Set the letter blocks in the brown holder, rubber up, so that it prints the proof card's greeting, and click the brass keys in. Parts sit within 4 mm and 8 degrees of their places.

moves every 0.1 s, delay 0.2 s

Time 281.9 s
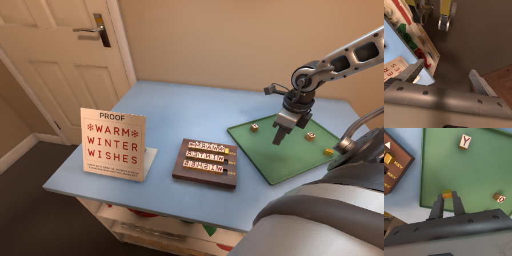C543 R563601342501600500560500580021e595494304 L427552248500600500421500438110e402483182 E463543

R442501482500479501500
R448502484500480501500
R455503486500483501500e492529525
R468504490500488500500e490521521
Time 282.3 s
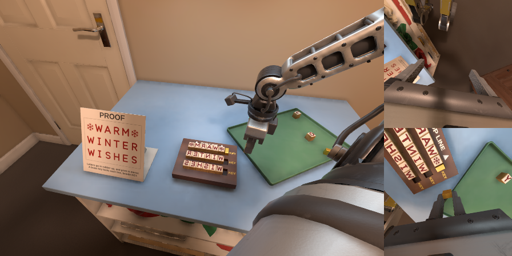C543 R538601334500600500531500595021e592502314 L427552248500600500421500438110e402483182 E463543

R480504494500493500500e491512514
R489503498500496501500e495506507
R496502500
hold
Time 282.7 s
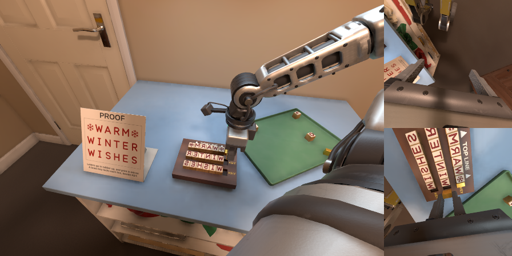C543 R529603331500600500519500598021e588509321 L427552248500600500421500438110e401483182 E463543

hold
R500500500
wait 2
R500503500
R500506500
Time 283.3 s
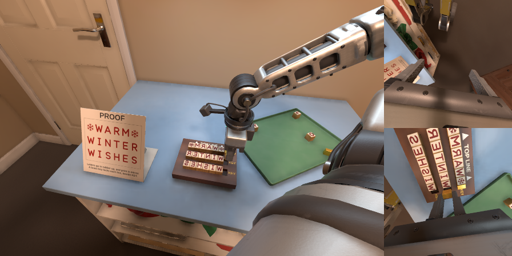C543 R529604331500600500518500598021e588509321 L427552248500600500421500438110e401483182 E463543

R500508500
R499509500
R500508500
R500507500
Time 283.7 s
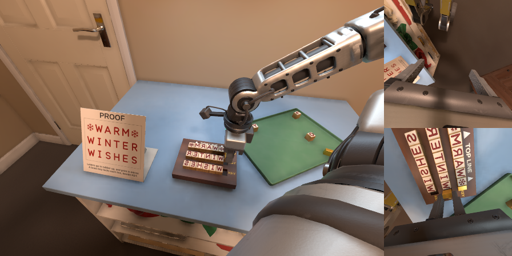C543 R528607331500600500518500598021e587510323 L427552248500600500421500438110e401483182 E463543

R500506500
R500505500
R500505500
R500505500
